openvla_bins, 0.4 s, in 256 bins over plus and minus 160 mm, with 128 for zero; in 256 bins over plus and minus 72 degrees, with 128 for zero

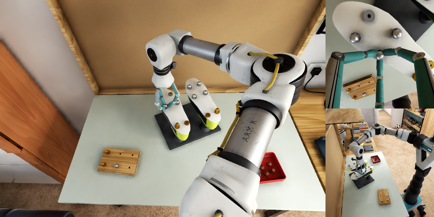R 11 -14 861, 7 61 79, 47 68 -57, 13, tips 0 -13 199, 12 6 199, -11 7 199. Camera 852, -7 -61 -79

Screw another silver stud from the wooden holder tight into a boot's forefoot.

128 128 128 134 178 192 0 128 129 127 127 128 127 129 127 128
